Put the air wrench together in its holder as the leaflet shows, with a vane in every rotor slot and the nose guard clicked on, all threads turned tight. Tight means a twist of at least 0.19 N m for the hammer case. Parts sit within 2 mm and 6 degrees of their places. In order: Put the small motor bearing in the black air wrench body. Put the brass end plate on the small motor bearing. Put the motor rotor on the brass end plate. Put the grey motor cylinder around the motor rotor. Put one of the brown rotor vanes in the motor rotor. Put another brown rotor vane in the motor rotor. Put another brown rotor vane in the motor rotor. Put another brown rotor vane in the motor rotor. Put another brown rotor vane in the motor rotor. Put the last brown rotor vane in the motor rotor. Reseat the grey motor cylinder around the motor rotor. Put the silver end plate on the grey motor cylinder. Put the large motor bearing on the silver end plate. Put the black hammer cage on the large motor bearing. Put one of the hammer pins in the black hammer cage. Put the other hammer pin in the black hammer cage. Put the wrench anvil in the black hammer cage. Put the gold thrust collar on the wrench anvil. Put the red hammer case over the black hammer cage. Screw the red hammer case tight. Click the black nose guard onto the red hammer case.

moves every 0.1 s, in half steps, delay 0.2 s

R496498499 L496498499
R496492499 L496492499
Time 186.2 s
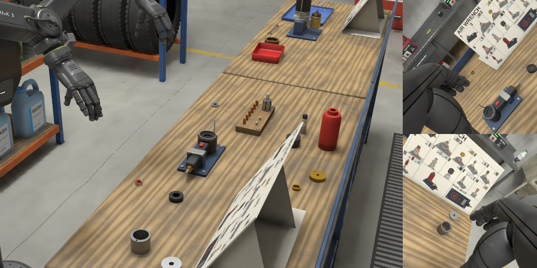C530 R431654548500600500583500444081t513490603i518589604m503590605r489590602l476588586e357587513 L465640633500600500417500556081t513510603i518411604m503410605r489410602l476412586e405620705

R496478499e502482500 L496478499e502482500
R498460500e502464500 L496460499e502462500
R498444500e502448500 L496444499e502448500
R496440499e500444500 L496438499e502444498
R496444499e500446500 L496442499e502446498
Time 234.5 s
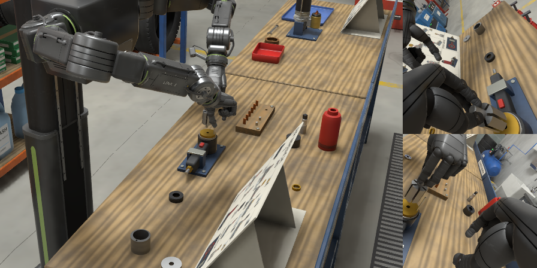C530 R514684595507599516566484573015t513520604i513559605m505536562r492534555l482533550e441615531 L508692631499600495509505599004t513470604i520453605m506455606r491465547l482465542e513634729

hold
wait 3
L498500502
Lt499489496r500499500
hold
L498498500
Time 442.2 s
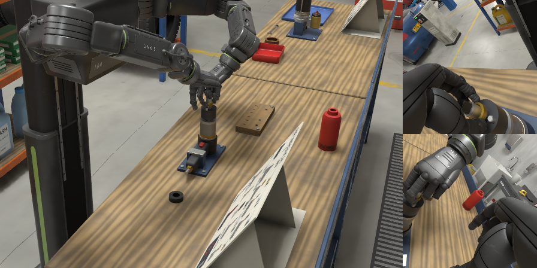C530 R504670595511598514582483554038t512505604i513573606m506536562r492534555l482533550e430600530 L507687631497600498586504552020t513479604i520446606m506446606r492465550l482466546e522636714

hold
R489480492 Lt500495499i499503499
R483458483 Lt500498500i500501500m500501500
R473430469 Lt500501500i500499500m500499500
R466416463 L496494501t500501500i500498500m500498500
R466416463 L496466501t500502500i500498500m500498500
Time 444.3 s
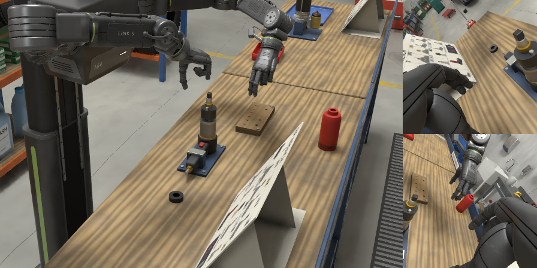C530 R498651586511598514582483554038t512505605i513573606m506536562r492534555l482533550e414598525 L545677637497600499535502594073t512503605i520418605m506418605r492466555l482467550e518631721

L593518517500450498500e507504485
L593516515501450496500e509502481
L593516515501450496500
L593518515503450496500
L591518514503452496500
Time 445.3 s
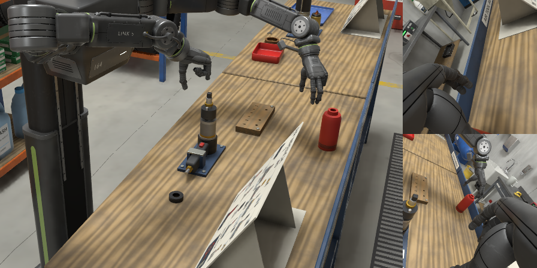C530 R498651586511598514582483554038t512505605i513573606m506536562r492534555l482533550e414598525 L587685644499600499462500592073t512503605i520418605m506418605r492466555l482467550e523633711

L573530511502460498500
L555536508501468496500
L532530504501480496500
hold
hold
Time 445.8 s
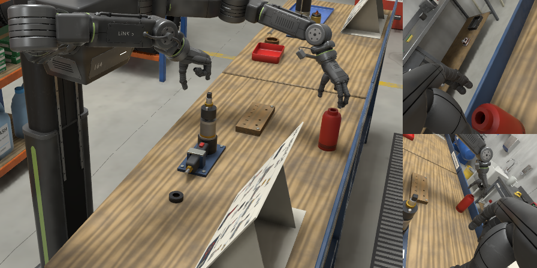C530 R498651586511598514582483554038t512505605i513573606m506536562r492534555l482533550e414598525 L603690646499600500438499578073t512503605i520418605m506418605r492466555l482467550e525636701

hold
hold
hold
hold
hold
R500498502
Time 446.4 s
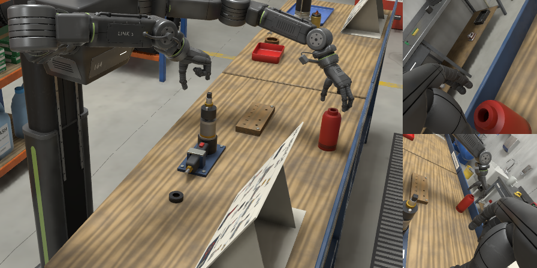C530 R498651586511598514582483554038t512505605i513573606m506536562r492534555l482533550e414598525 L605693646500600500434500575073t512503605i520418605m506418605r492466555l482467550e526637699

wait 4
L496496499i499500500
Lt500502499i499498500m499499500r500501504l501500501
Lt500504499i498496500m499497500r499499521l501502512
Lt500506499i498495500m498494500r498478542l499492532
Lt500506499i498496499m498494500r498454541l494465539
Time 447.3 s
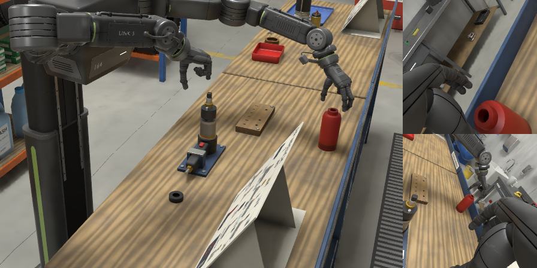C530 R498651586511598514582483554038t512505605i513573606m506536562r492534555l482533550e414598525 L605692646500600500434500575075t512504604i520416605m505417605r492467558l482468551e526637699

Lm499496500r499447523l493448524
Lr500468506l495457505
Lr500486499l499478495
Lr500493499l500490495
hold
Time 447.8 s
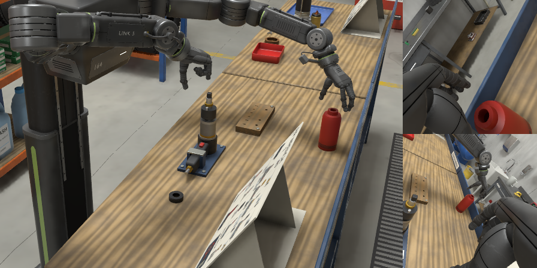C530 R498651586511598514582483554038t512505605i513573606m506536562r492534555l482533550e414598525 L605692646500600500434500575081t512511603i517414605m503411605r490417603l476422590e526637699

L496502501t500493501i500501500m500503500r500502500l501502501
L496520501i500503500m500505500e504504487
L498540502i500502500m500505500r500504500e501518482
L498558500i501499499m500504500r500504500e500530476
L496566501500500502500i501497498m500503500e499540471
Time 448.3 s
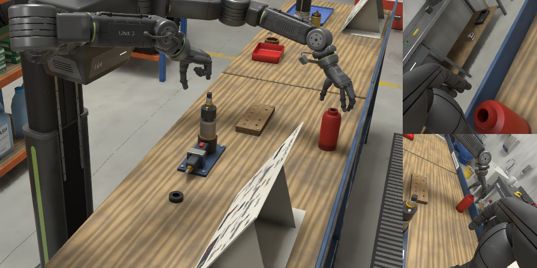C530 R498651586511598514582483554038t512505605i513573606m506536562r492534555l482533550e414598525 L605694646500600500434500576075t512504604i517420607m503414605r490414603l477416588e526637699

L496560501
L496546501i500497498
L496528501
hold
Li500496498
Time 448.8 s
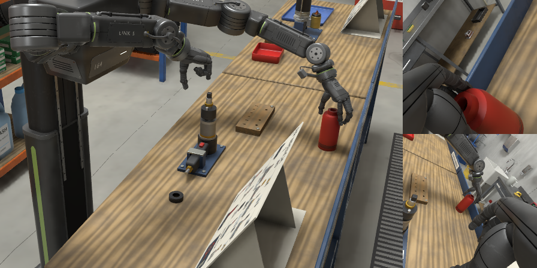C530 R498651586511598514582483554038t512505605i513573606m506536562r492534555l482533550e414598525 L605705646499600500434500576072t512504604i518421607m504418605r490418603l477417588e526643695

Li500496498
Li500496497
Li500496497
Li500497498
Lt500496500i500501499m500503500r500502500l500502501
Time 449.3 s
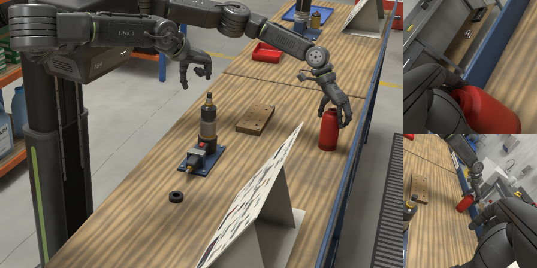C530 R498651586511598514582483554038t512505605i513573606m506536562r492534555l482533550e414598525 L605707646499600500434500575073t512504604i517418606m504418605r490418603l477417588e525644694

L496496499t500493500i500508501m500505500r500504500l500504502
Lm500505500
Lt500494500i500508500m500505500r500504500l500504502
Lt500494500i500506500m500505500r500504500l500504502
Lt500494500i500505500m500505500r500504500l500504501
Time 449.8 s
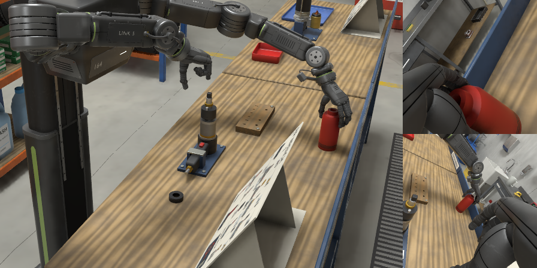C530 R498651586511598514582483554038t512505605i513573606m506536562r492534555l482533550e414598525 L605707646499600500434500575063t513498604i517423605m504422605r490421602l477420590e525644694

Lt500499500i500501500m500505500r500504500l500505501
Lt500499500i500501500m499500500r500505500l500505500
Lt501490500i500506500m500502500r500507500l499503499
Lt501480499i500510500m500504500
L494494499500502498500t501474497i500513499m500506499
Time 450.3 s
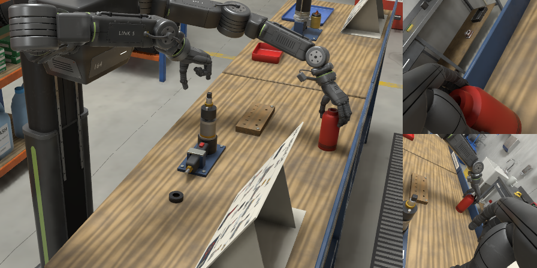C530 R498651586511598514582483554038t512505605i513573606m506536562r492534555l482533550e414598525 L605707646499600500434500575056t512495604i518427605m503427605r490428602l478431593e525644694

L480474496500506498500t501476497
L459454493500512500500t502476496i499515499m501508499r500501500l500501500
L427434489500522500500
L399424486500530500500
L381422483500534500500e478448588
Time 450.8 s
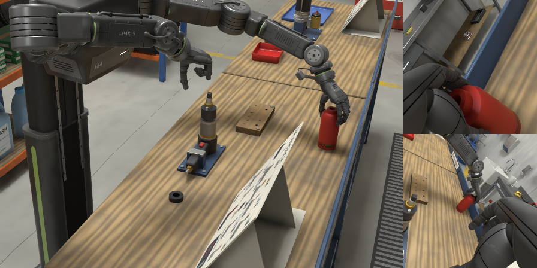C530 R498651586511598514582483554038t512505605i513573606m506536562r492534555l482533550e414598525 L603705646500600500437500577053t512492605i518427605m503427605r490432602l476431591e525642698

L375422482500536502500
L376424480500538502500
L376424480499538504500
L376424480500538502500
L375424482500538502500t500477497
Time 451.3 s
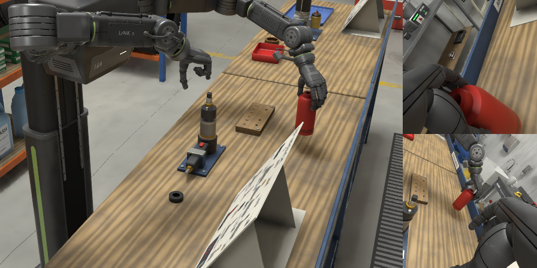C530 R498651586511598514582483554038t512505605i513573606m506536562r492534555l482533550e414598525 L581690643501600500456500590053t513492604i518427605m504427605r490432603l477432592e521632717

L375424482500540502500
L376424480499540504500e483476525
L376424480501538504500
L376424480502538502500
L376424480502538502500
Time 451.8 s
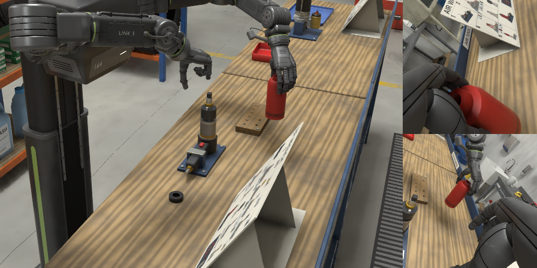C530 R498651586511598514582483554038t512505605i513573606m506536562r492534555l482533550e414598525 L555675639501600500482500598053t512492605i518427605m504427605r490432603l477432592e516627726

L376424480500538502500
L378424480500538502500
L375426482500538502500
L375426482500538502500e507470481
L379436482500538502500e508466477
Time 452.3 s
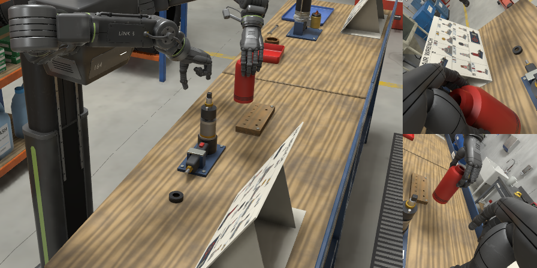C530 R498651586511598514582483554038t512505605i513573606m506536562r492534555l482533550e414599525 L530660634500600500508499600053t512492605i518427605m504427605r490432603l477432592e514623728

L407472485500530502500
L437512491500520502500
L469526494
L486518500
L494506501
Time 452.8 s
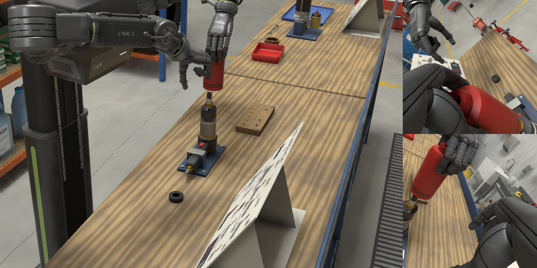C530 R498651586511598514582483554038t512505605i513573606m506536562r492534555l482533550e414599525 L508652631500600500532500595053t512492605i518427605m504427605r490432603l477432592e515619725

hold
hold
hold
L498498500502500500500t502477496
L500502500
L498514502
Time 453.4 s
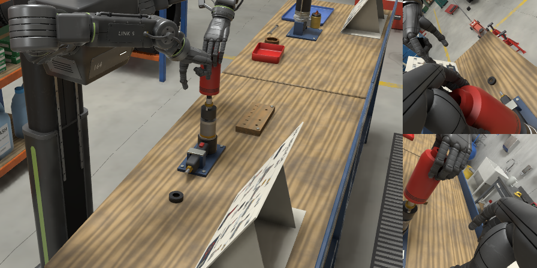C530 R498651586511598514582483554038t512505605i513573606m506536562r492534555l482533550e414598525 L507654631499600500532500595053t512492605i518427605m504427605r490432603l477432592e515619725

L498528502
L496538501500500498500
L498542502
L498542502
L498538502
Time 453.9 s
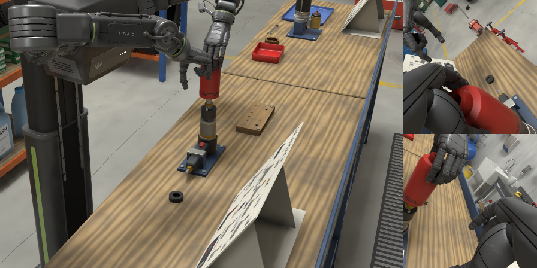C530 R498651586511598514582483554038t512505605i513573606m506536562r492534555l482533550e414598525 L508659631499600501533499595053t513492604i518427605m504427605r490432603l477432592e515622725

L496534501
L496528499
L496522499
L498516500
hold
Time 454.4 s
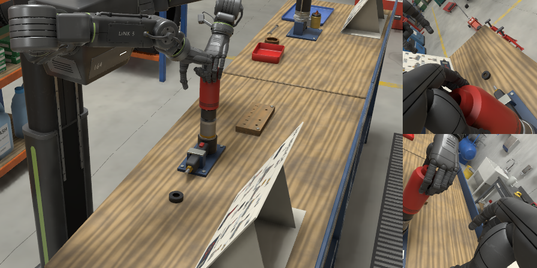C530 R498651586511598514582483554038t512505605i513573606m506536562r492534555l482533550e414598525 L507667631500600502533499595053t513492604i518427605m504427605r490432603l477432592e516624726

hold
hold
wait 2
L498510502
L500522502
L500538502
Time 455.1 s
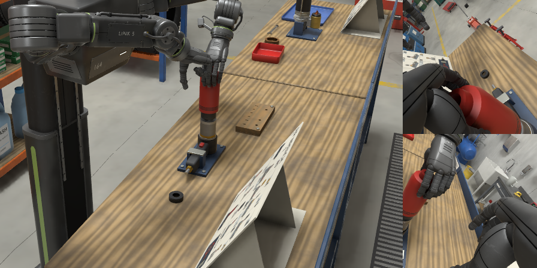C530 R498651586511598514582483554038t512505605i513573606m506536562r492534555l482533550e414598525 L508669631500600501532499595053t513492604i518427605m504427605r490432603l477432592e516625726

L498546502
L498548502e502514500
L496546501e502510498
L498548502
L496550501
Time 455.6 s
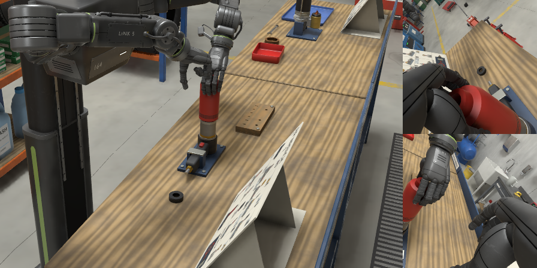C530 R498651586511598514582483554038t512505605i513573606m506536562r492534555l482533550e414598525 L508677631500600501532499595053t513492604i518427605m504427605r490432603l477432592e516628726

L498550502
L498544500
L498536502
L496526501
hold
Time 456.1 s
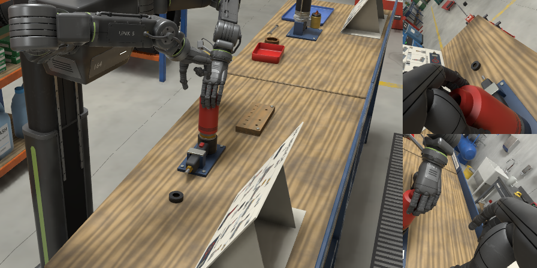C530 R498651586511598514582483554038t512505605i513573606m506536562r492534555l482533550e414598525 L508687631500600501532499595053t513492604i518427605m504427605r490432603l477432592e516631725

hold
L498500502r500503499
hold
hold
L498500502500536500500
L500500502500570500500
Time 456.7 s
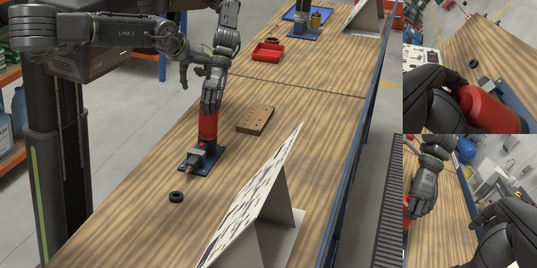C530 R498651586511598514582483554038t512505605i513573606m506536562r492534555l482533550e414598525 L508690631500600501532499595053t513492604i518427605m504427605r490433602l477432592e516632725

L500500502500598500500
L500500500500606500500e533510431
L500500500500608500500
L500500500500608500500e534498415
Re502498502 L498500500500608500500e531478406
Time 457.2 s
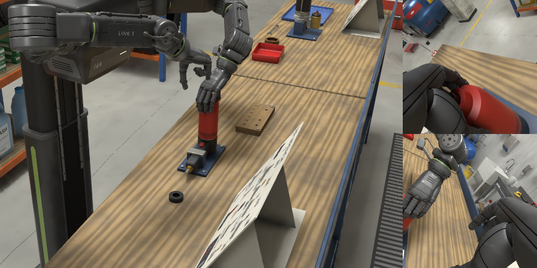C530 R498651586511598514582483554038t512505605i513573606m506536562r492534555l482533550e414598525 L508691631501600501576499565053t513492604i517427605m503427605r489433602l477432592e520634718

Re502496502 L498500500500608500500e529454397
L498498500500608500500e521434392
R498500502 L498500500500608500500t499477496r501502500e511408380
L500500500500608498500e497388369
L500498500502608498500e482380365
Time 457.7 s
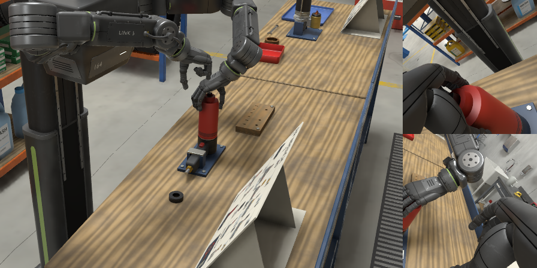C530 R498651586511598514582483554038t512505605i513573606m506536562r492534555l482533550e414597525 L508691631500600499599500484053t514493604i517427605m504427605r490434602l477432592e527625695

L500498500502608498500e467390366
L500498500502602498500e462412383
L500498500500572498500
L500498500500540498500e481472458
hold
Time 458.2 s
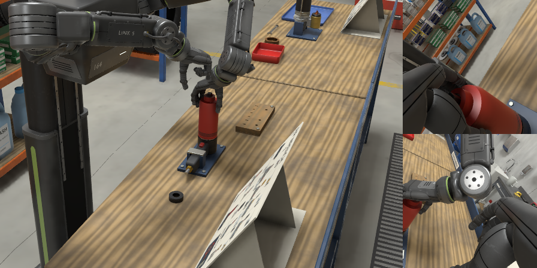C530 R498651586511598514582483554038t512505605i513573606m506536562r492534555l482533550e414597525 L508691631500600500567500426053t513493604i518427605m504427605r490434602l477432592e523607674

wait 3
L500500502t499488499i499508500m500504500r500501500
Lt500501500i500501500m500501500r500501500
Li500499500m500499500r500499500l500499500
L500500500498492498500t500501500i500499500m500498500r500498500l500498500
L498500502493456493500t500501500i500498500m500498500r500497500l500497500e505494529
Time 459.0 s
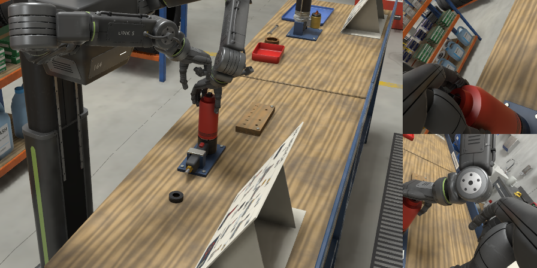C530 R498651586511598514582483554038t512505605i513573606m506536562r492534555l482533550e414598525 L508691631501600500558500419055t513494604i518426605m503426606r490433602l477432592e520603669

L495500505486416485500t500502500i500498500m500497500r500497500l500497500e512498569
L493498507483384479500t500509500i500492500m500492500r500488500l500489498e519518607
R497498504498500500500 L491498506486372475500t500509500i500491500r500487500l500489497e522540628
L491496504491368472500t500506500i500496500m500496500e518558627
L492496501495366473500i500502500m500500499e509550609
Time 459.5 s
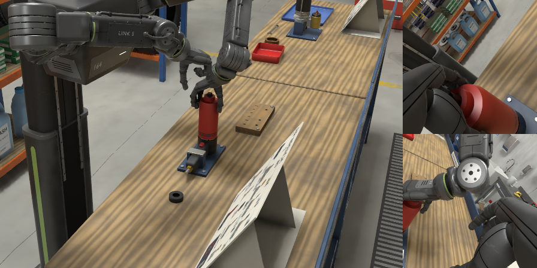C530 R498651586511598514582483554038t512505605i513573606m506536562r492534555l482533550e414597525 L508691631509600496584490446064t513497604i518421605m503421606r490427602l476426591e522603678

R498500502 L492496497499366482500m500501500e501538587
L495498495500366490500m500501500e495522572
L497498495498366498500e492524566
L499498496498366500500e491522559
L499498496498366500500e491516549
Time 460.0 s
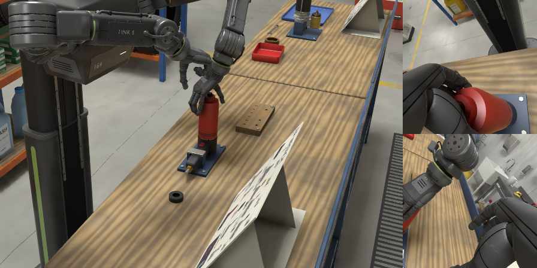C530 R498651586511599513582484554038t512505605i513573606m506536562r492534555l482533550e414597525 L508690631524596513585473545073t513504604i518419605m503418605r490418602l477420590e523612702

L501498496498366500500
L501498496498366500500e494516531
L501498496498368500500
L502500498498366500500
L504498499498366500500
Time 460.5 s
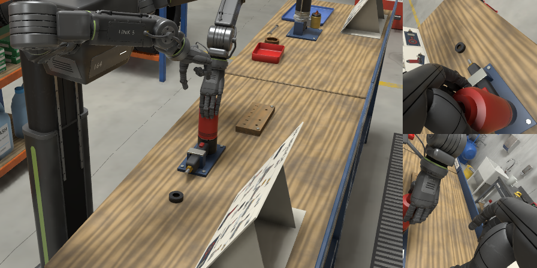C530 R498651586511599513582484554038t512505605i513573606m506536562r492534555l482533550e414597525 L508690631506596527520473594072t513504604i518419605m503418605r490418602l477420590e522614709

L504500501498366500500e509506473
L504498501498366498500e512494455
L504500503500366498500e513484439
L502498502500366498500e508456420
L501498504500368500500e495422402
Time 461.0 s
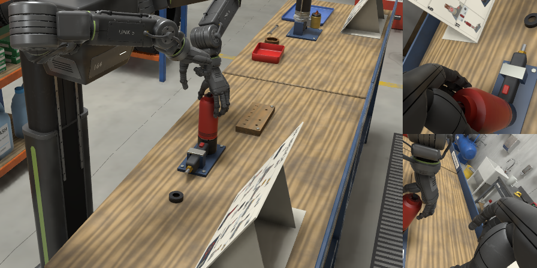C530 R498651586511599513582484554038t512505605i513573606m506536562r492534555l482533550e414597525 L508690630481596519434473570072t513504604i518419605m503418605r490418602l477420590e523616707

L501498506502366498500e487408392
L501498506502366498500e480416395
L501498508504372499500e475430404
L499498506502408498500e479452433
hold
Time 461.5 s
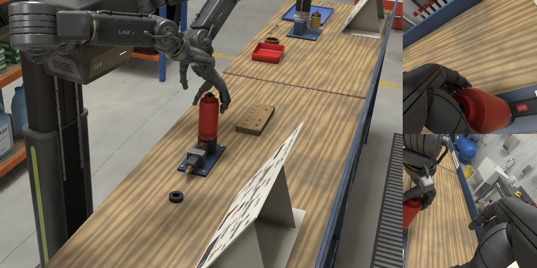C530 R498651586511599513582484554038t512505605i513573606m506536562r492534555l482533550e414597525 L508690630474596493407473477072t513504604i518419605m503418605r490418602l477420590e521600685

hold
hold
hold
hold
hold
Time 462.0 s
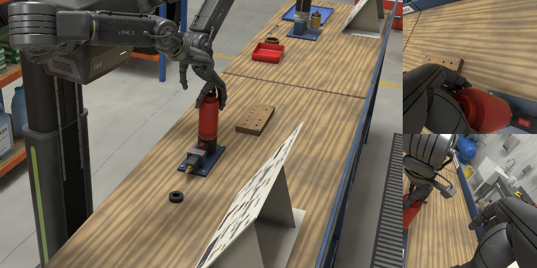C530 R498651586511599513582484554038t512505605i513573606m506536562r492534555l482533550e414597525 L508690630478596486418474450072t513504604i518419605m503418605r490418602l477420590e520597681

hold
L499500504
hold
hold
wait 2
Lt500494500i500505500m500505500r500505500l500506502
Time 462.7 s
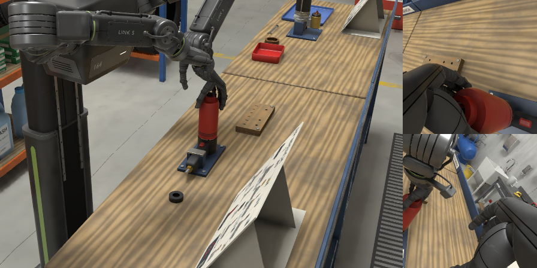C530 R498651586511599513582484554038t512505605i513573606m506536562r492534555l482533550e414597525 L508690631478596486418474450072t513504604i518419605m503418605r490418602l477420590e520597681

hold
Lt500495500i500505500m500505500r500505500l500505501
L500500502500508500500t499495500i500505500m500505500r500505500l499502500
L500500500500544500500t499495500i500505500m500505500r500505500l499500499
L498500498500586500500t499500500i500505500m500505500r500505500l499499499e499494528
L496498497500616500500t500494500i500503500m500501500r500505500l499498498e503506549
